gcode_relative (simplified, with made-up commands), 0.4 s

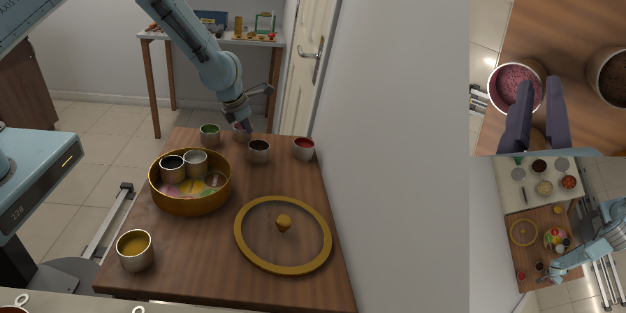R 645 273 55, 38 23 -90, 52 -85 1, 14. Base. Camera 650 -412 450, -4 81 -59, 100 8 4

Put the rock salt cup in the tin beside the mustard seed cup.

G91 G1 X-1.6 Y2.4 Z-6.7
